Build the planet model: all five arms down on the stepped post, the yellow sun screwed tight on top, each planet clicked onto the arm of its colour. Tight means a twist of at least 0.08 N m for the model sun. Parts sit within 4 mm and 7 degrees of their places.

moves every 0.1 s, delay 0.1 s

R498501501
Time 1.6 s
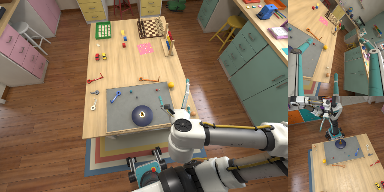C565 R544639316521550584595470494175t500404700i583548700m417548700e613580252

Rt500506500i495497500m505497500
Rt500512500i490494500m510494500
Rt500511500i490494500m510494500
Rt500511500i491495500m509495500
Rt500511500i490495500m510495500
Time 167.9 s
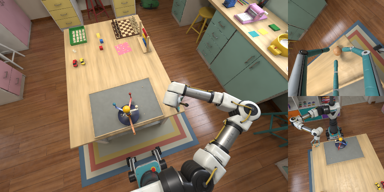C565 R565718336539588526431547445051t500468699i527516700m472516700e621642295

R505526504
R505526504
R503518503
hold
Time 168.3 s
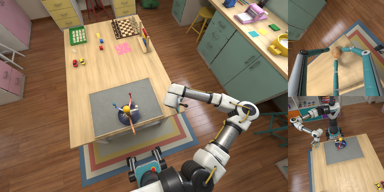C565 R567725337539588526431547445051t500468699i527516700m472516700e621645295

hold
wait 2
Rt500505500i495497500m505498500
hold
Rt500505500i495497500m504497500
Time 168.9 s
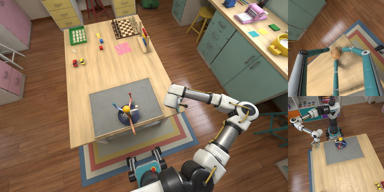C565 R567726337539588526431547445043t500472699i524514700m476514700e622645295

Rt500505500i495497500m504497500
Rt500505500i495497500m504497500
Rt500501500i499499500m501500500
Rt500506498i491495497m509495497
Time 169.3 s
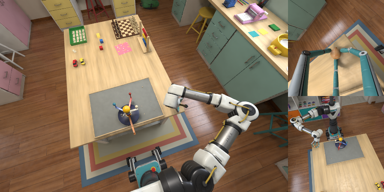C565 R567726337539588526431547445037t500475700i521512700m478513700e622645295

Rt500512496i483491494m517491494
Rt500517495i478488492m522487492
hold
R499499501t500515496i479487492
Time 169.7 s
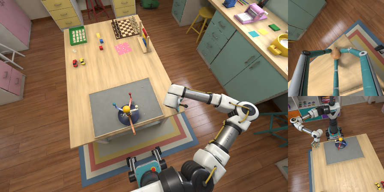C565 R567726337539588526431547445034t500477699i520512699m479512699e622645295

R499495501
R498485501e506492494
R497473500
R494459497499499501500
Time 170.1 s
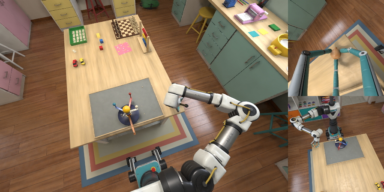C565 R567721337539588526431547445034t500477699i520512699m479512699e622643294

R488446493497498503500
R480440487495496506500
R471441480494494509500e501481494
R463448474492492511500e500481496
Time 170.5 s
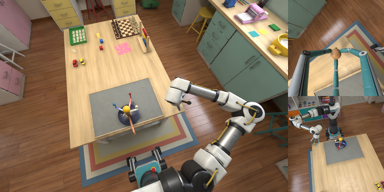C565 R561703333532592524430540441034t500477699i520512699m479512699e622637293

R456456469491490513500
R450465465490489515500
R446474463490489517500
R444482461491488518500
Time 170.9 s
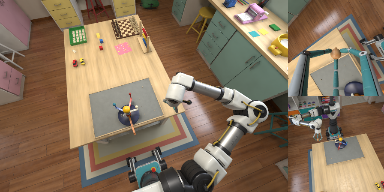C565 R542689320512598516433520428034t500477699i520511699m479512699e620632294

R443489460491488519500e497498502
R443494460491487519500e497499502
R442498460492487520500
R442500459492487520500
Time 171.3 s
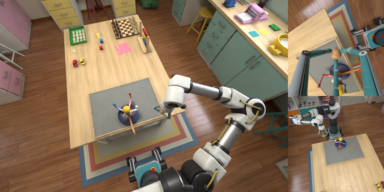C565 R522687306489599508443500418034t500477699i520511699m479512699e616631297

R442502460493487521500
R442503459494487521500
R441504459495488522500e496510506
R442506460495488522500e495512507
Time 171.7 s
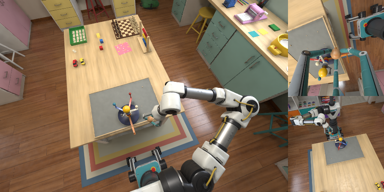C565 R502687292466594499457483411034t500477699i520511699m479512699e613634301

R443507460496488522500e493512508
R449508465497490520500
R460509473498492516500
R473509482498495511500
